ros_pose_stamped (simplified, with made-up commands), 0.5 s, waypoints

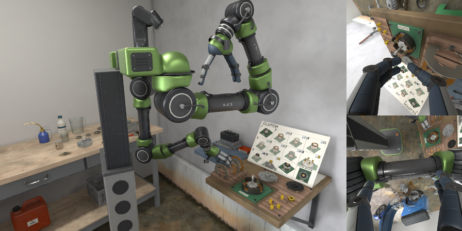R 261 -219 1487, 0 0 -100, 100 0 0, 126, tips 0 -75 146, 12 74 147, -12 74 147. L 477 15 987, 66 -39 -64, -2 84 -54, 13, tips 0 15 146, 12 -14 147, -12 -14 147. Base. Camera -168 -888 1576, 33 90 -27, 93 -35 -4
right_pose: {position: {x: 0.2611, y: -0.2193, z: 1.4870}, orientation: {x: -0.707, y: -0.707, z: 0.001, w: 0.000}}
right_gripper: {position: 0.1261}
right_thumb: {thumb_x: 0.0000, thumb_y: -0.0749, thumb_z: 0.1456}
right_index: {index_x: 0.0115, index_y: 0.0736, index_z: 0.1467}
right_middle: {middle_x: -0.0115, middle_y: 0.0736, middle_z: 0.1467}
left_pose: {position: {x: 0.4768, y: 0.0153, z: 0.9868}, orientation: {x: -0.107, y: 0.899, z: -0.258, w: 0.337}}
left_gripper: {position: 0.0127}
left_thumb: {thumb_x: 0.0000, thumb_y: 0.0153, thumb_z: 0.1458}
left_index: {index_x: 0.0115, index_y: -0.0144, index_z: 0.1467}
left_middle: {middle_x: -0.0115, middle_y: -0.0144, middle_z: 0.1466}
base: {forward: 0.0000, left: 0.0000, turn_left: 0.000}

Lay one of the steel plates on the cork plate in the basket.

left_pose: {position: {x: 0.4766, y: 0.0488, z: 0.9930}, orientation: {x: 0.202, y: 0.927, z: -0.191, w: 0.252}}
left_gripper: {position: 0.0125}
left_thumb: {thumb_x: 0.0000, thumb_y: 0.0152, thumb_z: 0.1458}
left_index: {index_x: 0.0115, index_y: -0.0147, index_z: 0.1468}
left_middle: {middle_x: -0.0115, middle_y: -0.0143, middle_z: 0.1466}
